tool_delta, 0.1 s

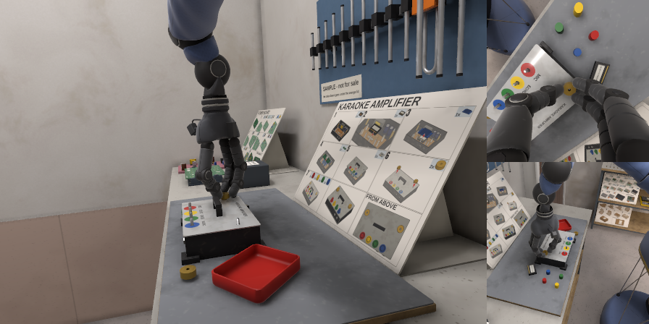R -60 167 671, 0 100 0, 61 0 80, 14, tips 0 -19 176, 15 18 178, -15 17 178. Base. Camera 252, -1 16 99, 100 7 0

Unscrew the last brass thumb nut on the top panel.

R499500500500500463486t500508497i500494498m500494498 B500500500
